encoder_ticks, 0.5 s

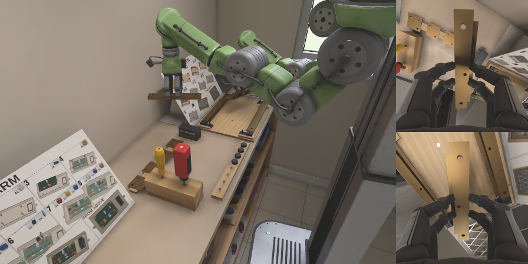R joints 35 -29 84 55 55 -141 54, 394 -413 118, 0 0 -100, 83 -55 0, 22, tips 18 -19 145, 18 19 145, -18 19 145, -18 -19 145. L joints -21 31 69 12 121 147 -113, 592 4 265, 0 0 -100, 27 -96 0, 22, tips 18 19 146, 18 -19 146, -18 -19 146, -18 19 145. Torso joints 789. Base. Camera 224 794 676, 28 -78 -56, -95 -32 -3
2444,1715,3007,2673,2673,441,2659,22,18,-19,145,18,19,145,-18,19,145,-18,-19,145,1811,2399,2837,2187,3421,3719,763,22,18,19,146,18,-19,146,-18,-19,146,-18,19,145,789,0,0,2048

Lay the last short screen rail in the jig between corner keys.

2430,1707,3015,2675,2671,439,2673,8,18,-4,140,18,-2,137,-18,-1,136,-18,3,136,1822,2398,2836,2188,3428,3716,756,8,18,5,140,18,2,137,-18,3,137,-18,-3,137,789,-11,-45,1961
